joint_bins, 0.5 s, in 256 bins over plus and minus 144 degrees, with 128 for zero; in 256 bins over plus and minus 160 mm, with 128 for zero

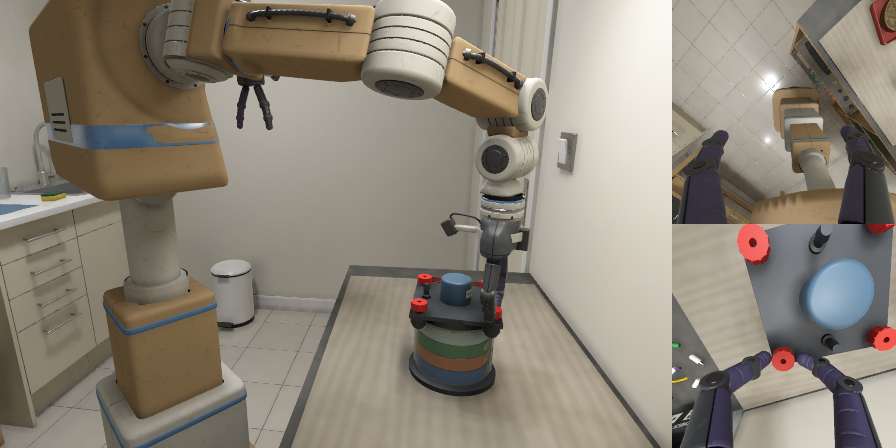R joints 75 71 -92 71 -72 1 72, 331 -576 168, 1 1 -100, 95 31 1, 29, tips 0 -23 145, 0 23 147. L joints 127 13 -95 105 -83 35 -87, 327 117 444, 0 0 -100, 0 -100 0, 126, tips 0 75 146, 0 -74 147. Torso joints 675. Base. Camera -247 -875 467, 63 73 -25, 76 -65 -2

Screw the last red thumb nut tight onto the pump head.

134 128 119 129 130 131 75 60 128 127 129 128 128 128 128 128 128 128 128 128 128 255 128 128 128 128 128 128 128 128 128 128
